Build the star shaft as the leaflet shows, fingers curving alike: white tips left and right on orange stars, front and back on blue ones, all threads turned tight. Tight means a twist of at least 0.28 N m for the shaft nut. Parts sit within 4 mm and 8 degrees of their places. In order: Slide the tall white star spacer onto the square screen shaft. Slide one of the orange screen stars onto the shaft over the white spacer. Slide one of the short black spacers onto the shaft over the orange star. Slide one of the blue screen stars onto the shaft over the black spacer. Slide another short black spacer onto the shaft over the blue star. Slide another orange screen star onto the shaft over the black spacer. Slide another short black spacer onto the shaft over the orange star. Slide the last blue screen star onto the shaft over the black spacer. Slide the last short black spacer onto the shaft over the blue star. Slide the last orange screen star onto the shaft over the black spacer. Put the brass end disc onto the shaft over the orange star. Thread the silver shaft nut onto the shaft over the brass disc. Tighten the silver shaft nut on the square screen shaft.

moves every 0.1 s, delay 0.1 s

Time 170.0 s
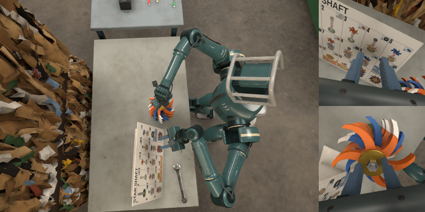C575 R508780330500600500579500561034e545712394 L505756272430570485479500598031e571734213

R500488500
R500477502
R500469511
R500467521
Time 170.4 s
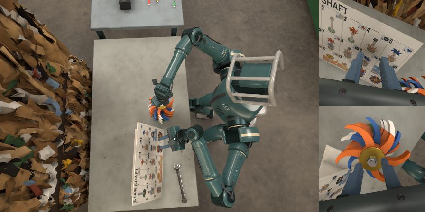C575 R508774331500600500579500561034e546711394 L505756272430570485479500598031e571734213

R499471533e513489525
R499478541
R499485546
R498490547
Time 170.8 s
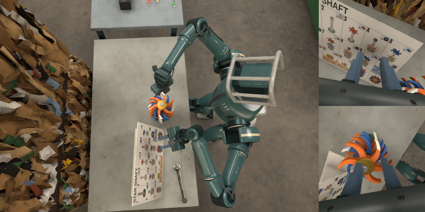C575 R508762349500600500579500561034e553706409 L505756272430570485479500598031e571734213

R498496544
R499501539
R500505529
R500508520
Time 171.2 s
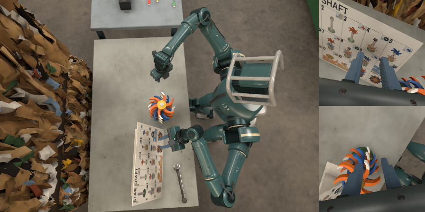C575 R508761364500600500579500561034e557708420 L505756272430570485479500598031e571734213

R499506510
hold
hold
hold
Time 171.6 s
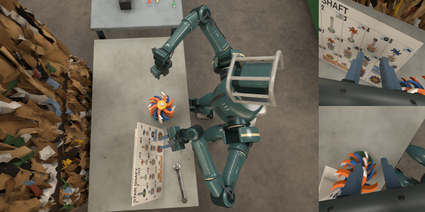C575 R508763368500600500579500561034e558710424 L505756272430570485479500598031e571734213

hold
hold
hold
hold
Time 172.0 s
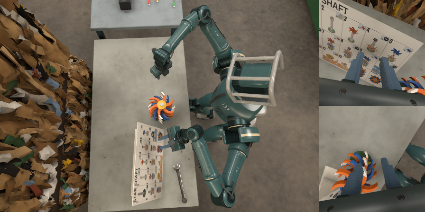C575 R508763368500600500579499561034e558710424 L505756272430570485479500598031e571734213

hold
hold
hold
hold
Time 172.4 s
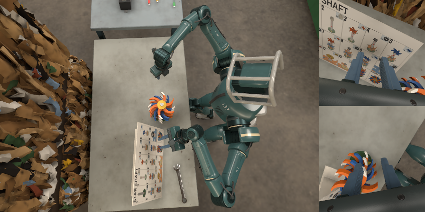C575 R508763368500600500579499561034e558710424 L505756272430570485479500598031e571734213

done
